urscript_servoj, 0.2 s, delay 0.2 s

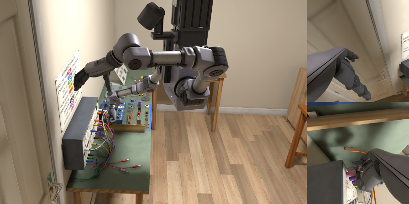R joints 2 43 59 104 -74 114, 418 -455 936, 76 65 -7, -37 34 -86, 0, tips 14 40 107, 21 53 111, 5 45 63, -12 43 56, -28 40 51. L joints 0 138 86 -22 50 164, 503 367 1621, 13 -18 -98, -98 15 -16, 96, tips 15 12 123, 26 -105 124, 5 -106 125, -16 -106 122, -40 -102 103. Torso joints 655. Base. Camera 550 1412 2103, -23 -85 -47, -97 24 4
servoj([0.0313, 0.7478, 1.0281, 1.8214, -1.2899, 1.9839]) # right
rq_move(255) # right
set_thumb([0.014, 0.040, 0.107]) # right
set_index([0.021, 0.053, 0.111]) # right
set_middle([0.005, 0.045, 0.063]) # right
set_ring([-0.012, 0.043, 0.056]) # right
set_little([-0.028, 0.040, 0.051]) # right
servoj([0.0004, 2.4017, 1.4982, -0.3873, 0.8729, 2.8587]) # left
rq_move(0) # left
set_thumb([0.015, 0.012, 0.123]) # left
set_index([0.026, -0.105, 0.124]) # left
set_middle([0.005, -0.106, 0.125]) # left
set_ring([-0.016, -0.106, 0.122]) # left
set_little([-0.040, -0.102, 0.103]) # left
set_torso([0.655])
set_base([0.000, 0.000, 0.0000])

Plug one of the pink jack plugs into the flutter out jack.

servoj([0.0195, 0.7658, 1.0110, 1.8480, -1.2980, 1.9594]) # right
rq_move(234) # right
set_thumb([0.015, 0.030, 0.109]) # right
set_index([0.023, 0.062, 0.109]) # right
set_middle([0.005, 0.044, 0.073]) # right
set_ring([-0.011, 0.041, 0.066]) # right
set_little([-0.027, 0.037, 0.059]) # right
set_base([0.000, 0.000, -0.0002])
